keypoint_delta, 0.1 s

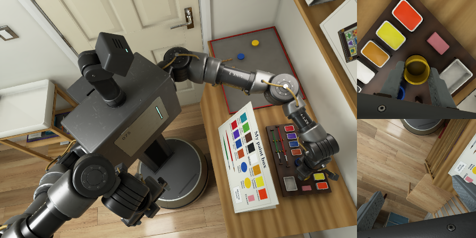R -184 688 64, 0 100 0, 67 0 74, 110. L 383 1117 217, 8 99 -12, -83 0 -56, 39. Base. Camera 1178, -14 90 42, 99 16 0

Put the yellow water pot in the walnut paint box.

R500500500 L499510499504500504497500498 B500500500
